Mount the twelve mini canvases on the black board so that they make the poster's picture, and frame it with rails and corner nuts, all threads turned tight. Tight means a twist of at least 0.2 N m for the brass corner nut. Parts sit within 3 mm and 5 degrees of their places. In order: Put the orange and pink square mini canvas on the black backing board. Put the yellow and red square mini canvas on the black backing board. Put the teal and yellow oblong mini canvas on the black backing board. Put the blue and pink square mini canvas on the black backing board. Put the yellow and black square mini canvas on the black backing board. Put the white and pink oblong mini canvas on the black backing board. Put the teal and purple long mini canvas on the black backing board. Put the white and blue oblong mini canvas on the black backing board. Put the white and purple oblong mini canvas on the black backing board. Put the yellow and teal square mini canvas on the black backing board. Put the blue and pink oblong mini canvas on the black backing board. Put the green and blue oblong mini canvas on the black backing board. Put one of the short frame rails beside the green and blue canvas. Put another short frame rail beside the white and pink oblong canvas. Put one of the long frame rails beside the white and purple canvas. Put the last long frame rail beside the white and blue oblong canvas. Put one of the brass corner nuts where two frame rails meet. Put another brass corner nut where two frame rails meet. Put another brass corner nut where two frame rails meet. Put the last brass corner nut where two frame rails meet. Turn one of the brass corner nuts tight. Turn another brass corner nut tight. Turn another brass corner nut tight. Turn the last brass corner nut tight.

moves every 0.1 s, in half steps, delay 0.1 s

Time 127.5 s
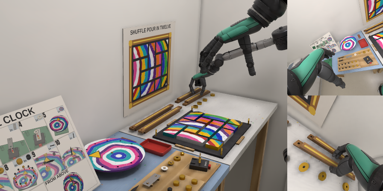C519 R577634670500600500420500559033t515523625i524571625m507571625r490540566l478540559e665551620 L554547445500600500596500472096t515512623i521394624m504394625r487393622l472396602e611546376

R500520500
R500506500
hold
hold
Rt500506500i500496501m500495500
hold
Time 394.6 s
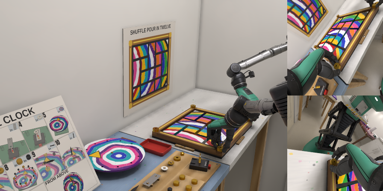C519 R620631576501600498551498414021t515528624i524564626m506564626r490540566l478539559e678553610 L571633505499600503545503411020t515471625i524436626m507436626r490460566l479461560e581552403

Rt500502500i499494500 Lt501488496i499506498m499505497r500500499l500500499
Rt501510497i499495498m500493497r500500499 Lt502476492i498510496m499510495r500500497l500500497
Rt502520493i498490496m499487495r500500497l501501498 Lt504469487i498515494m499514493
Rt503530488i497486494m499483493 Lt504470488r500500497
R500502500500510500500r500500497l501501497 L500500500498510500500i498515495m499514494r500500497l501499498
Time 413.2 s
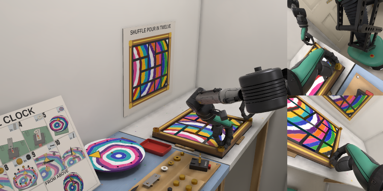C519 R618631576496600504425494566000t527547619i523561624m506563625r490541560l478541554e701561611 L571633506502600501414503449000t505452617i525436625m506440625r490459560l478459552e570554422

Rt488470506m500510500 Lt507530507i500491500m500489501r500501505
Rt486474503m500505500r500500502l500499503 Lt511527505i499494500r500501503l500501504
Rt493490500m500501500 Lt509512501i499498500r500500502l500500502
Rt499501500 Lt504500500r500500501
Rt502506500r500500502 Lt500495500i500501500
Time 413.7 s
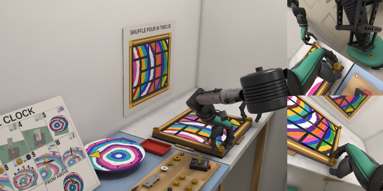C519 R620632576497600504426494567038t512517624i524570626m506571625r490541564l478539559e702561611 L571633505502600501414502449039t517483624i524428625m506429626r490460566l478461559e570554422

R500498498 Lt498494500
hold
Rt501501500
hold
hold
L500498498500474500500
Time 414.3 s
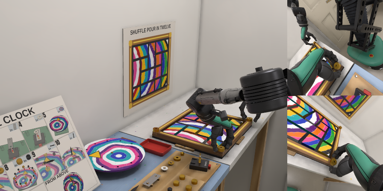C519 R619632576497600504426495567033t515522624i524570626m506571625r490541566l478539559e702561611 L571633505502600501414502449033t515477624i524429625m506429626r490460566l478461559e570554422

L502496498500438500500
L502496496500410502500
L502498496500402502500e536480431
L502500498500408502500
L502500500502420500500
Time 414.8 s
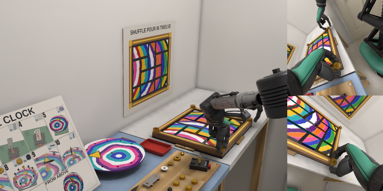C519 R620632576497600504426494567033t515522624i524570626m506571625r490541566l478539559e702561611 L571633504500600500467501405033t515477624i524429625m506429626r490460566l478461559e577550408

L502500500502430500500
L500498500502438502500
L500498502502444502500
L500498502502460502500
L500498500500480500500
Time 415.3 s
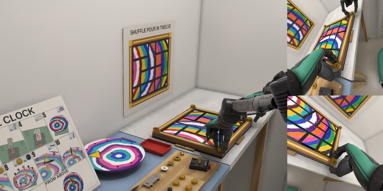C519 R620632576497600504426494567033t515522624i524570626m506571625r490541566l478539559e702561611 L571633505499600502518502402033t515477624i524429625m506429626r490460566l478461559e581551403

L500498500500494500500
hold
L500500500
Lm500501500
L500502500t500496500i500505500m500505500
L500504502502502500500
Lt500495500i500505500m500506500
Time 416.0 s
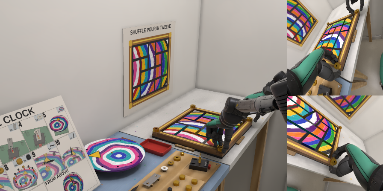C519 R620632576497600504426494567033t515522624i524570626m506571625r490541566l478539559e702561611 L571633505499600502521502402029t515476624i524431625m506431626r490460566l478461559e581551403

Lt500496500i500505500m500506500
Lt500496500i500505500m500506500
Lt500501500i500505500m500506500
L502500500t500499500i500501500m500501500
Lt501487497i499506498m500506497r500500499l501500499
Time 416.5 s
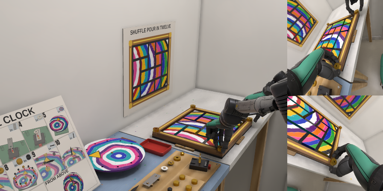C519 R620632576497600504426494567033t515522624i524570626m506571625r490541566l478539559e702561611 L571633505499600503520503402020t515473625i524437626m506438626r490460566l478461559e581551403

L502502498500500498500t502475492i498510496m499510495r500500497l501500497
Lt503469488i497514495m499514493
L500500498500514500500r500500497
L500500500500534500500t505471489i498515495m499515494r500500497l500500498
L500500500500536500500t505472489m499515493l501500498
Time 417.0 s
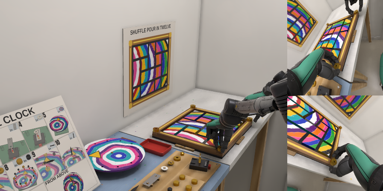C519 R619632576497600504426495567033t515522624i524570626m506571625r490541566l478539559e702561611 L571633505499600503513503401016t514469624i523437625m506439625r490460563l479461557e580550403

L502500500500520500500i498516494m500514494r500500497l501499498
Lt502472488m500512494r500500497l500499498
hold
Lt500472489r500499497l500500498
L504500498498514500500
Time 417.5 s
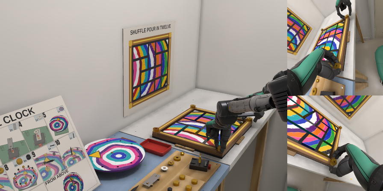C519 R619632576497600504426495567033t515522624i524570626m506571625r490541566l478539559e702561611 L571633505500600503501503400015t517469624i524437625m505441625r490460559l479459553e580550404

L504500498498534500500l500499498
L504500500500538500500
Lt499473489i497517494r500499499
hold
hold
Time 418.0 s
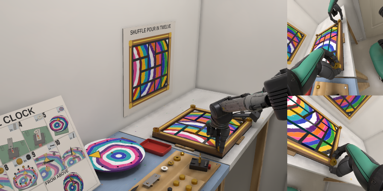C519 R619632576497600504426495567033t515522624i524570626m506571625r490541566l478539559e702561611 L571633505500600503482503402015t518469624i524437626m505442625r490459557l478459551e578550406

L504500498500504500500t497472489m501510495r499498499
L504500498498522500500
L504500498498540500500
L506500500500534498500
Lt495473489i498519493
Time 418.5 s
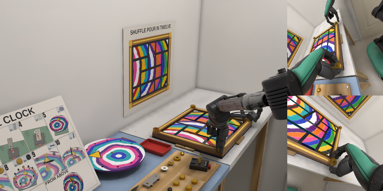C519 R619632576497600504426495567033t515522624i524570626m506571625r490541566l478539559e702561611 L570633505501600503466503406015t519469624i523436626m505442625r490457556l478458551e577551408

hold
hold
L506500498498524500500t493473489
L508498499498542500500
L508498499500534500500
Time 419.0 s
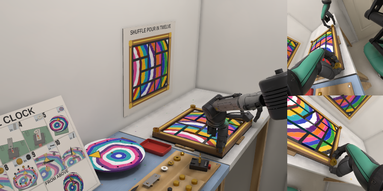C519 R619632576497600504426495567033t515522624i524570626m506571625r490541566l478539559e702561611 L570633505501600503455503411014t520469624i524436626m505443625r490457556l478458551e575552410

L508498499500516498500t491473489m501508496
Lt501474490i497521493m500507497
Lt510476491i497518494m499510495
Lt513484494m499509496
Lt510494498i497509496m500504497r500501502l500500501
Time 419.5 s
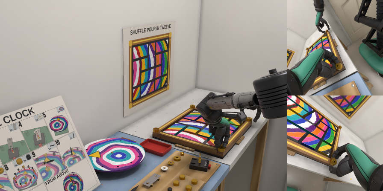C519 R620632576497600504426495567033t515522624i524570626m506571625r490541566l478539559e702561611 L571633506502600504445504416000t506453619i525441625m505445624r490457556l478458551e575552412

Lt509511503i499497499m501493500r500503506l501502503
Lt508522506i500490500m501486501r500502509l501502507
Lt509526507i500489501m500486502r500502507
Lt510528507i500490501r500500504
L502508494498500500500t510523503i500496500r500500502l500500502
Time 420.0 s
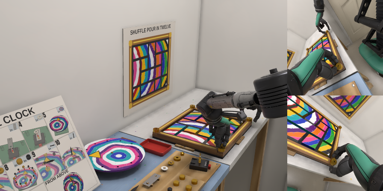C519 R620632576497600504426494567033t515522624i524570626m506571625r490541566l478539559e702561611 L571632505502600504445504416025t511471623i524431625m506431625r490460564l479461558e575552411

Lt504507500m500499500
Lt499497500i500501500
Lt497493500
hold
hold
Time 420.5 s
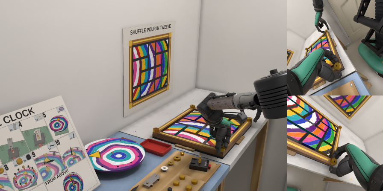C519 R619632576497600504426495567033t515522624i524570626m506571625r490541566l478539559e702561611 L571633505502600503445504416035t515479625i524429625m506429625r490459566l478461559e575552412

hold
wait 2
L502498500
L502498498498492500500
L502498498498464502500
L500500496498434502500
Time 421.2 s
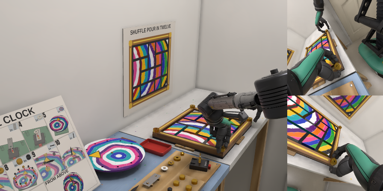C519 R619632576497600504426495567033t515522624i524570626m506571625r490541566l478539559e702561611 L571633505501600502454502411033t515478625i524429626m506429625r490459566l478461559e576552410

L502498498500424500500
L502496500500428500500
L502498500500432500500
L500500500502438500500
L500500502502448502500
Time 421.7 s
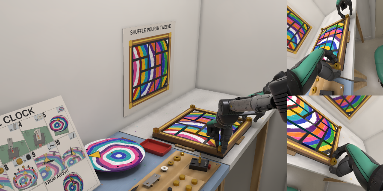C519 R620632576497600504426495567033t515522624i524570626m506571625r490541566l478539559e702561611 L572633505500600502513502401033t515478625i524429626m506429625r490459566l478461559e581551403

L498498502502468502500
hold
hold
hold
L500502500500498500500t500494500i500506500m500505500
L498504498502498498500
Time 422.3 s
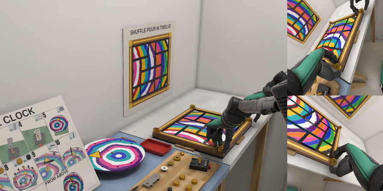C519 R619632576497600504426495567033t515522624i524570626m506571625r490541566l478539559e702561611 L571633505499600503527503404033t515477625i524429626m506429625r490459566l478461559e581552402

Lt500494500i500506500m500505500
Lt500499500i500506500m500505500
Li500506500m500505500
L500500502i500504500m500505500
Li499500500m500505500
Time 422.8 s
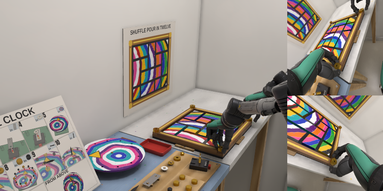C519 R619632576497600504426494567033t515522624i524570626m506571625r490541566l478539559e702561611 L571633505500600504528504404021t515473625i524437626m506438625r490459566l478461559e582552402

Lm500505500
Lt500497499i499502499m500501499
L500502498500502500500t501485496i499509497m500505497r500500499
L502502498498522500500t502475492i498514496m499510495r500500497l500500497
L502500498500538500500t504468488i498517494m499514493l501500497
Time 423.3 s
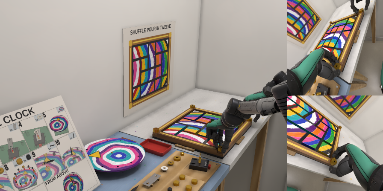C519 R620632576497600504426495567033t515522624i524570626m506571625r490541566l478539559e702561611 L571633505500600504523504403017t515471624i524438626m506440625r490459565l478461559e581551402

L502500500500532500500t504471489m499514493r500500497
Li497518493r500500497l501499498
Lt502472489m500511494l501499498
Lm500510495r500500497l500500498
L504500498500504500500r500499497l500500498
